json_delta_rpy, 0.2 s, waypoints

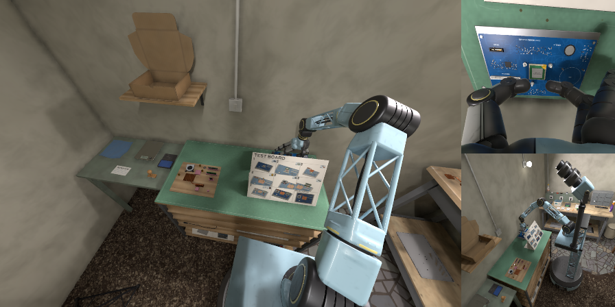R 841 -30 905, 0 1 -100, -11 99 1, 27, tips 0 -26 158, 30 124 157, 0 24 160, -30 125 157. Base. Head 15 48. Camera 16 224 1741, 65 17 -74, 26 -97 0

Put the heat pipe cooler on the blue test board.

{"arm": {"position": {"x": -0.3, "y": -0.7, "z": 1.7}, "rotation": {"roll": 0.1, "pitch": 0.1, "yaw": 0.0}, "grip": 0.18, "thumb": {"thumb_x": 0.0, "thumb_y": 0.3, "thumb_z": 0.0}, "index": {"index_x": 0.0, "index_y": 0.0, "index_z": 0.2}, "middle": {"middle_x": 0.0, "middle_y": 0.6, "middle_z": -0.1}, "ring": {"ring_x": 0.0, "ring_y": 0.2, "ring_z": -0.2}}}
